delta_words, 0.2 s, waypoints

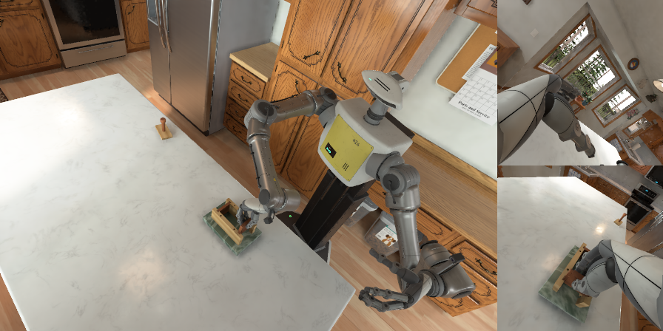R 154 911 531, -4 98 -20, -78 10 62, 7, tips 17 40 135, 25 64 134, 6 63 132, -12 61 131. L 420 598 250, -88 4 48, 48 6 87, 104, tips 9 10 133, 25 -112 135, 7 -113 135, -11 -113 131. Base. Camera 1959, 13 73 67, 98 -18 0

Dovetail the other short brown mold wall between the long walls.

R left 1 down 13 near 2 tipaway 1 tipright 1 close 7t503514495i499494498m500497499r500496498 L right 0 tipaway 0 B500500500
